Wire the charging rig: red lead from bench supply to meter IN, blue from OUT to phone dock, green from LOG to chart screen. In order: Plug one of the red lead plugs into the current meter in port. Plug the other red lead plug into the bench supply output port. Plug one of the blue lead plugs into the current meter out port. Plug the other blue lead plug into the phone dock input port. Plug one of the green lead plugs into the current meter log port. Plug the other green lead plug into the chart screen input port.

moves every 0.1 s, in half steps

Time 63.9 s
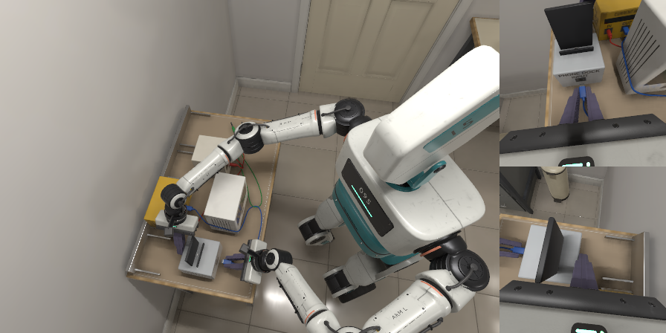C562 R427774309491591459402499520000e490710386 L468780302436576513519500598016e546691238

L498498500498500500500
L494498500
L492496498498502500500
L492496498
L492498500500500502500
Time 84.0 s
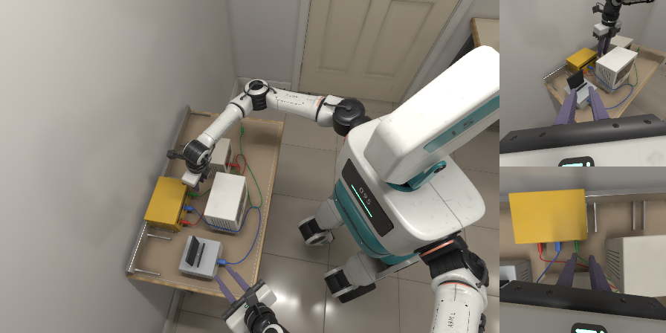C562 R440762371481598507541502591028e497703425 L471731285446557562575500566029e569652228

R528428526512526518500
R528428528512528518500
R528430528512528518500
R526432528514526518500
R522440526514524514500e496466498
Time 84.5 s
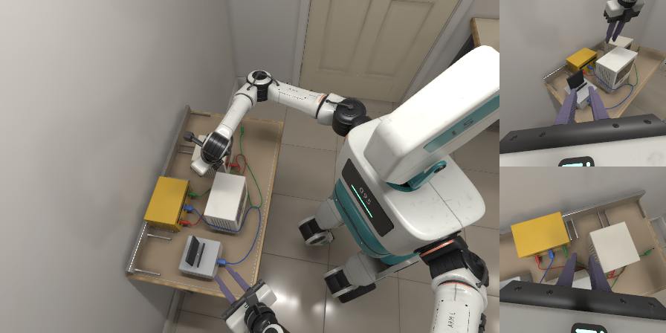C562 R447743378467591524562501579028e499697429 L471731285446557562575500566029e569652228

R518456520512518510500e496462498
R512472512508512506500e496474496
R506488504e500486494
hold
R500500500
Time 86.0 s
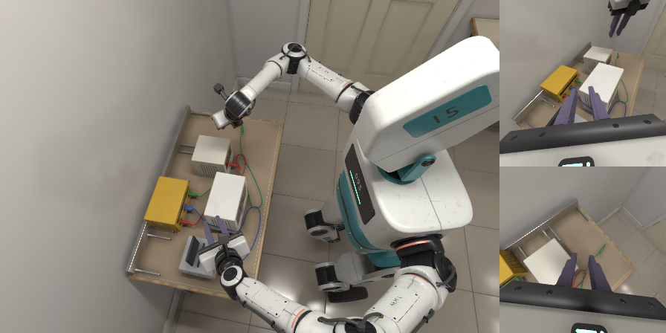C562 R469738424477589540586501550028e527691454 L460731327467557575591500540029e539652241

B500500452
R500500498 B500500466
B500500483
R498500496 L500500496
hold
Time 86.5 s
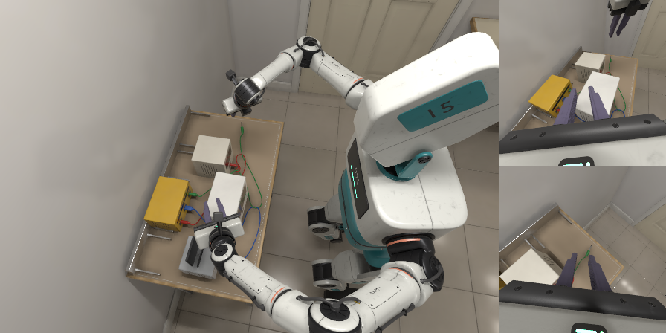C562 R476738434480589541590501543028e540691461 L460731338473557577595500533029e529652248

hold
hold
R500504502
R500522508500504500500e504500502
R502546516502510500500e506502504
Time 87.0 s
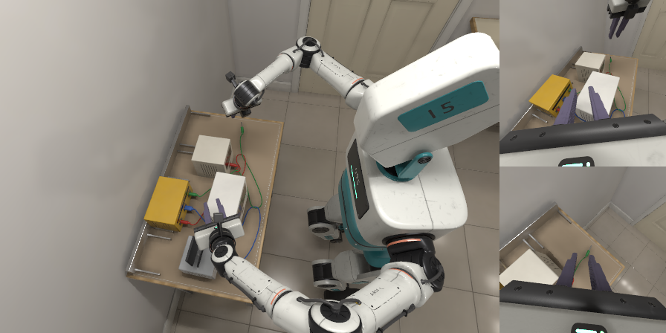C562 R476742436481589542591500541028e540691461 L460731338473557577595500533029e529652248

R504572526504518502500e504512504
R504594532504522502500
R505602534504522502500
R505604534504522502500
R507602534504522502500
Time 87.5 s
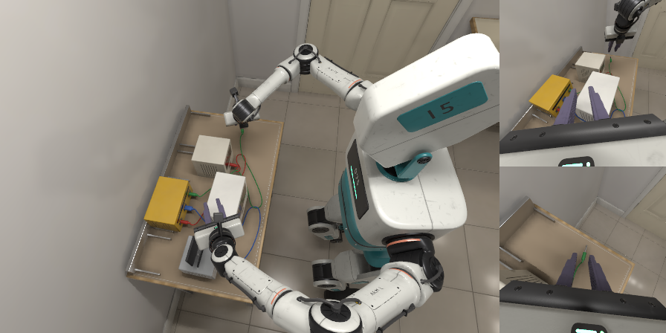C562 R477768444490587549598500521028e540699461 L460731338473557577595500533029e529652248

R506594532504520500500
R504574524502516500500
R502550516502512502500
R500524508
hold
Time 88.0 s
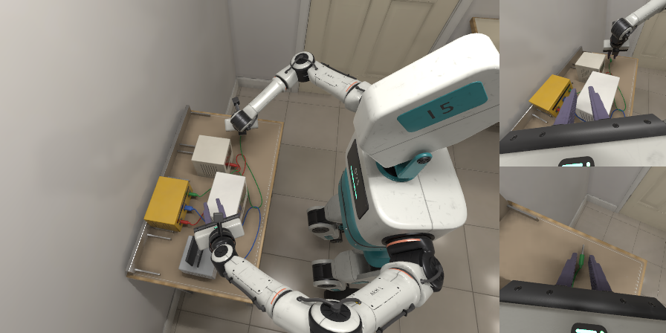C562 R478783449495586552600500510028e539706459 L460731338473557577595500533029e529652248

R500500500
hold
hold
R500504500
R498512500498500500500
R498518498
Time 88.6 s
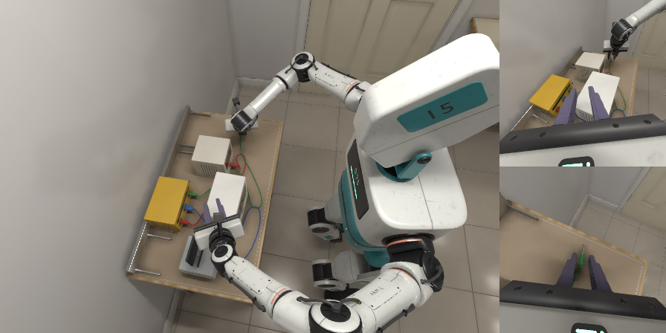C562 R478784449495586551600500510028e539706459 L460731338473557577595500533029e529652248

R500518498
R500516500
R500514502
R500512500
R500508500
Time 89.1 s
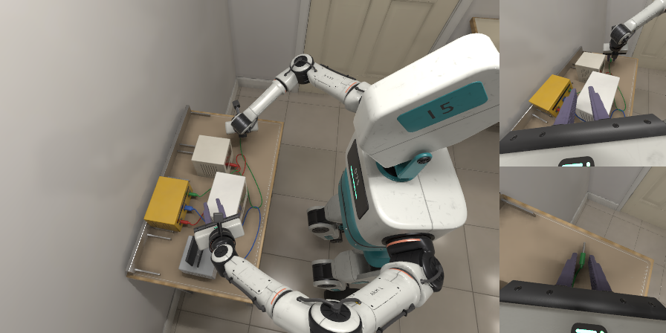C562 R478788449495586551600500510028e539708458 L460731338473557577595500533029e529652248

hold
R500502500500500500472
hold
hold
hold
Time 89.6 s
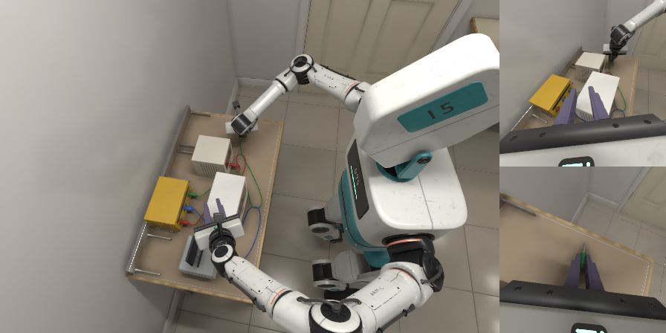C562 R478788449495586551600500510011e539708458 L460731338473557577595500533029e529652248

R500500500
R500492500
R500482500
R500472500e500482504
R500468500
R500478502
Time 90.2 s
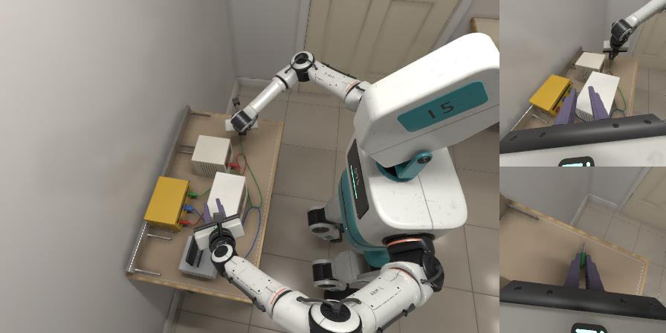C562 R478783449495586551600500510011e539705459 L460731338473557577595500533029e529652248

hold
hold
hold
R508488484498494500500 L500500500500500500471
R515474464496486502500
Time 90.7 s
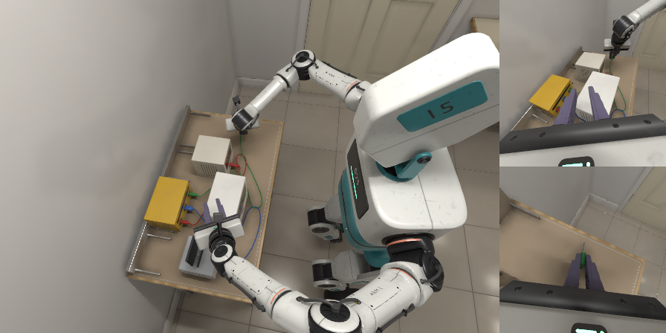C562 R479780447493586550599501513011e540704460 L459731338473557577595500533029e529652248

R525466442494478504500
R531464424494472502500
R533468412496470500500
R533476408498468498500
R533484404500468496500
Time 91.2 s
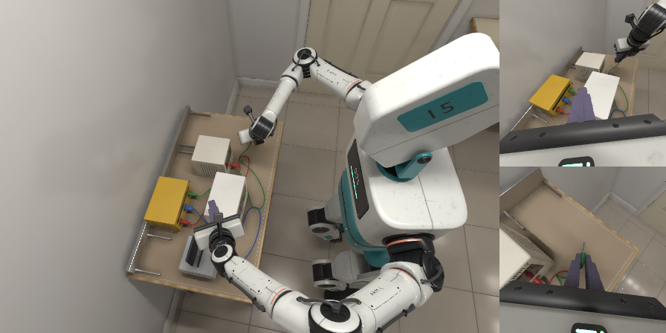C562 R488772424478588543592503540011e541703461 L460731338473557577595500533000e529652248

R531488402500468496500e464500471
R531492402500466498500e459500463
R531496400500466498500e457506459
R529500400500466498500e453508449
R527502400500466498500e447490437
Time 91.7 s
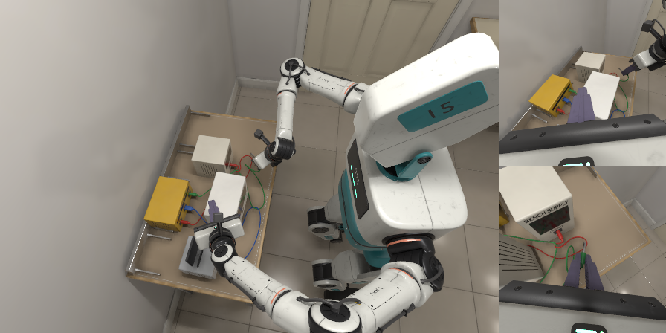C562 R496770397467588534574501567011e529704450 L460731338473557577595500533000e529652248

R523504402500468498500e449490435
R521508406500468498500e455492435 L498500502
R517512414500470498500e459484431 L492508512500502500500
R511512418500472500500e465488433 L484516526500506500500
R507514424500472500500e475504440 L473528544500512500500
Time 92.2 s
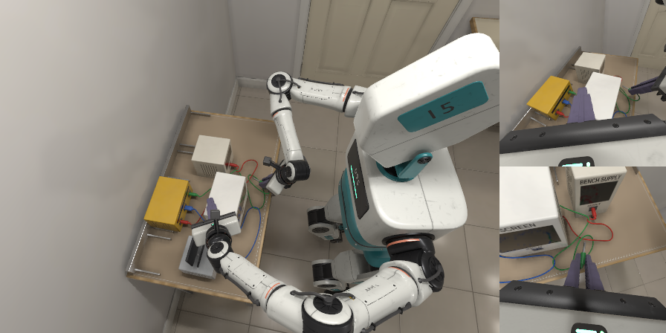C562 R501773372459588525552500585011e517701431 L457733342476557578596500529000e527654251

R501516426500472500500 L465536559500514502500
R495518432500474500500 L465544567500514502500
R491518436500476502500 L469546564502516502500
R485518440500476502500 L479546556502514500500
R481518446500478502500 L487544546500512500500
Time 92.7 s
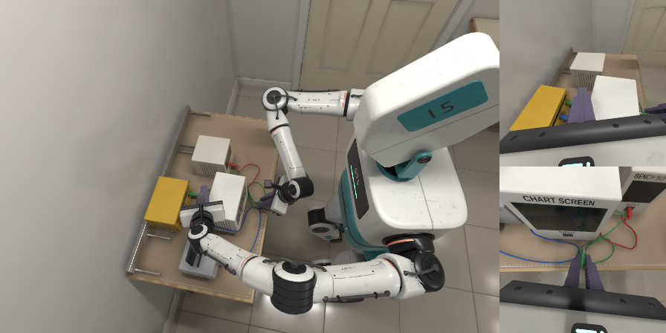C562 R498778355453587516530499595011e513704417 L449745359487557581599500515000e515669268

R481516454498482502500 L495538534498508500500
R483512464498484502500 L500530522500506500500
R488508474500488502500 L506514510
R492506484500492500500 L510504502500500500500
R496504492 L510500498
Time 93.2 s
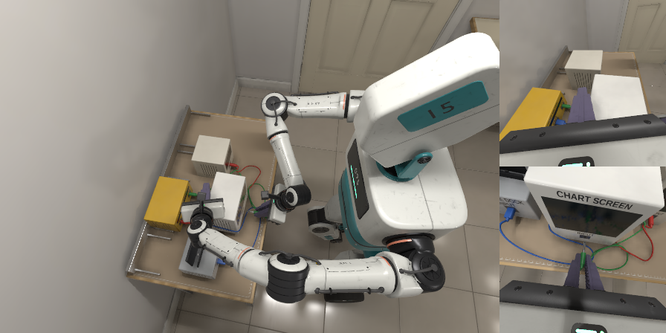C562 R495781347451587510519499598011e512705412 L450750363491557581599500511000e513675274

R498502498498500500500 L508500496
hold
hold
hold
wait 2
R496498500502500504500
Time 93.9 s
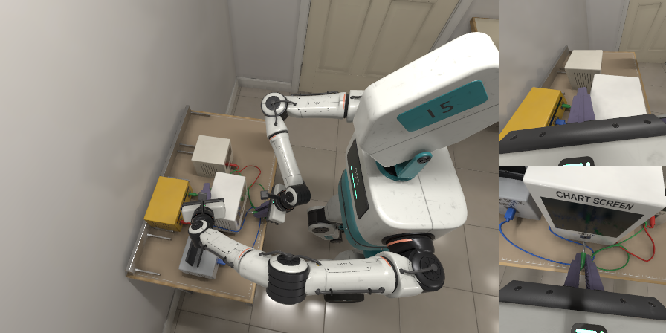C562 R494781347451587510520500598011e512705412 L450750363490557581599500512000e513674273

R490496500502500508500 L506500498
R490496500
R490498502
R490498502
R490498502
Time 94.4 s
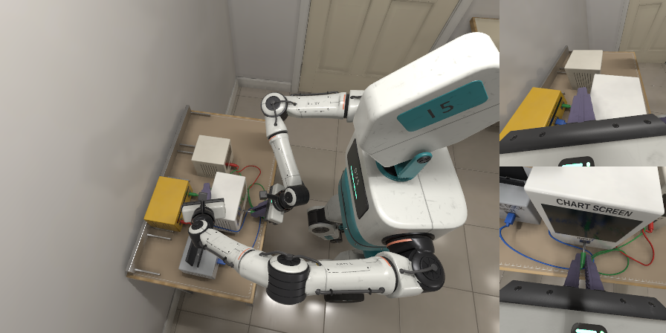C562 R491780347448585510520500598011e512705412 L451750363490557581599500512000e513674273

R490500502
R488500502
R486498502
R486496502
R490496502e498488500
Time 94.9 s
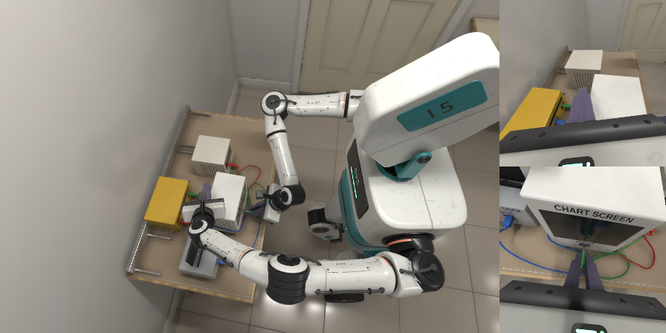C562 R489781348449585510520500598011e512704413 L450750363490557581599500512000e513674273

R488496502e498488502
R486496502
R484496504
R484496504
R486496502
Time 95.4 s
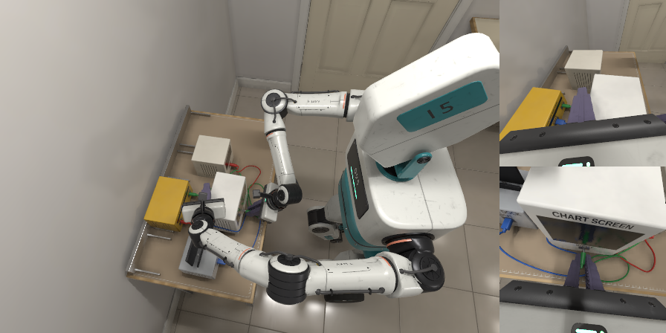C562 R487781348450586510519500598011e512703414 L451750363490557581599501512000e513674273

R482496504
R480496504
R478496504
R474496506502502508500
R472496506
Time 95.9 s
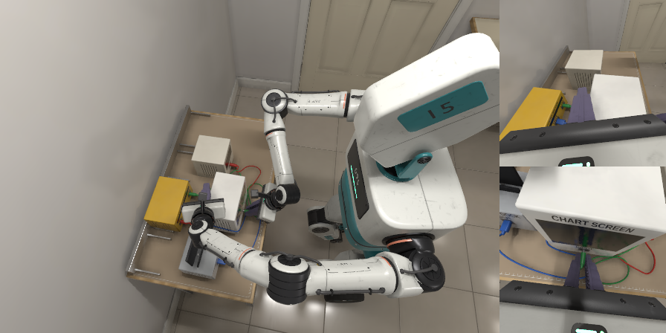C562 R485781349449585511520500598011e512703414 L450750362490557581599501512000e513675273

R474496506
R480496504500500506500
R482496504
R480496504
R476496506502500508500
hold
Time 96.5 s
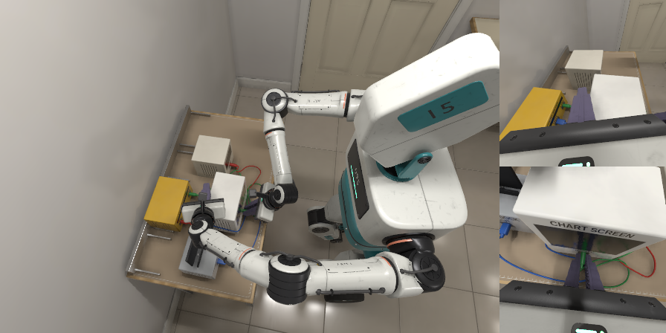C562 R484781349449585510519500598011e512702414 L450750362490557581599501512000e513675273

R500500500500500500500 L500500500500500500500
R500498500500502502500
R500498500500500504500
hold
hold
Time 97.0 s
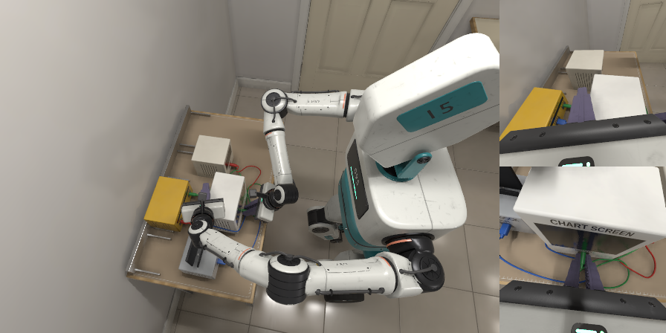C562 R483781349448585510519500598011e512703414 L450750363489557581599501512000e513675273

hold
R502494500500502504500
R506494498
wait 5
R502498500
hold
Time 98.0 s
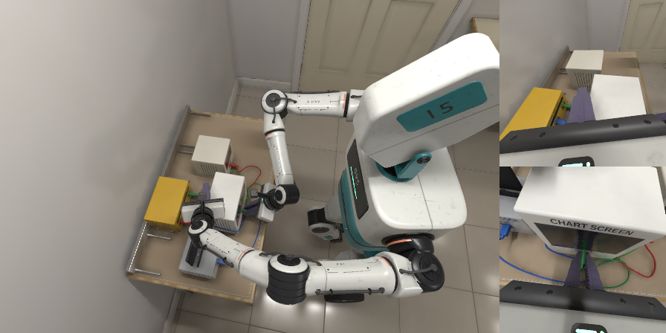C562 R484781349447584511520500598011e512703414 L450750363489557581599501512000e513674273

hold
hold
R500500500
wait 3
R500500500500500500517 L496492492500498500500
L490482484500496500500
L488472474500494500500
R502496500 L496468470500494500540
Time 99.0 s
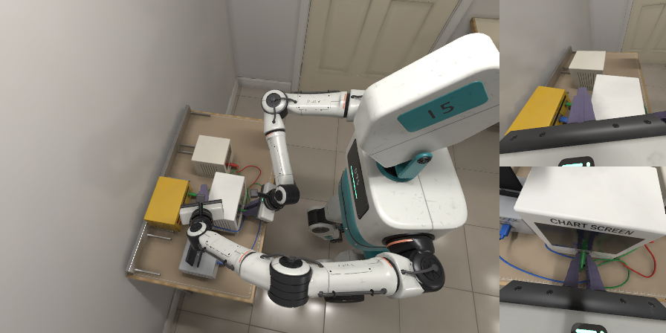C562 R484781349447584511520500598024e512703414 L448747359487557581599501515000e514672271

R512484498502498502500 L503460456500492500540
R522468496502498502540 L513454442500490500540
R530452494500498502540 L519452430500486500540
R534440493500498502540 L525452424500486498540
R540430491502496504531 L525456424500488498540e547456431
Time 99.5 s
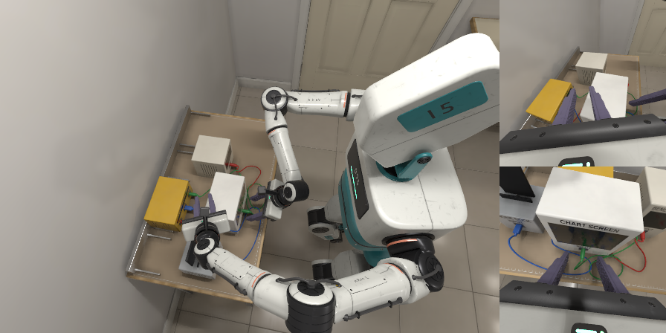C562 R490771348445583510518500598068e511699413 L452735343478557579597501526040e522658256

R544424491502496504500e496456482 L523462430500488498540e547470433
R544426491502496504500e496436478 L517472446500490498539e537482447
R540432493e500420474 L511480464498494498500e525490466
R530448496502498502500e504426478 L504490482e512496484
R520466496e504454486 Le502498498
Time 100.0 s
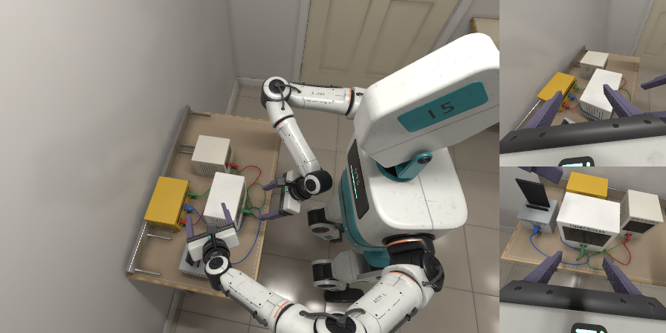C562 R501752346442581509515500599100e511682408 L456728330473558577594500533100e531653243

R510484498
R502496500500500500500
hold
hold
R500500500
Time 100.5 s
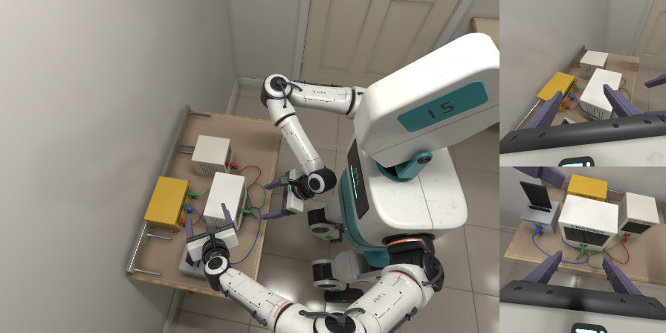C562 R502750346441581509514500599100e511680407 L456728330473558577594500533100e531653244

hold
hold
hold
hold
hold
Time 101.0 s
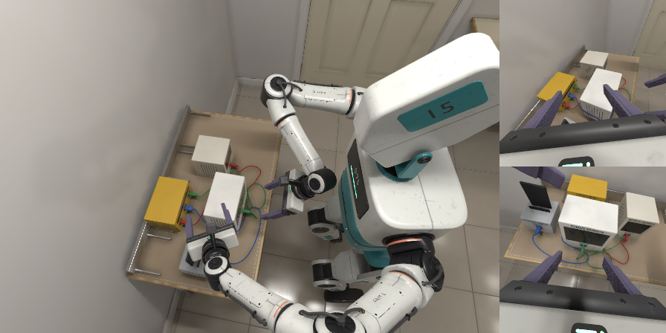C562 R502750346441581509514500599100e511680407 L456728330473558577594500533100e531653244

done
